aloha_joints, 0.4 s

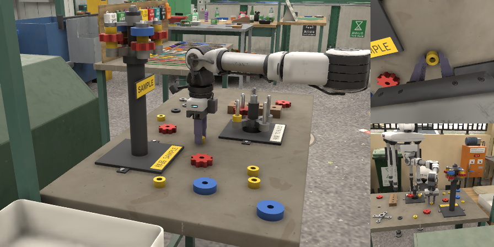R joints -28 90 92 65 89 89 161, 883 -50 867, -1 0 -100, -30 -95 0, 30. Torso joints 615. Base. Camera 903 983 1265, 2 -94 -33, -100 -2 0
[-0.486, 1.579, 1.597, 1.128, 1.551, 1.556, 2.803, 0.27, 0.615, 0.000, 0.000, 0.000]

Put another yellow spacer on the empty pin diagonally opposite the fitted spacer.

[-0.486, 1.591, 1.591, 1.130, 1.543, 1.566, 2.802, 0.14, 0.615, 0.000, 0.000, 0.000]
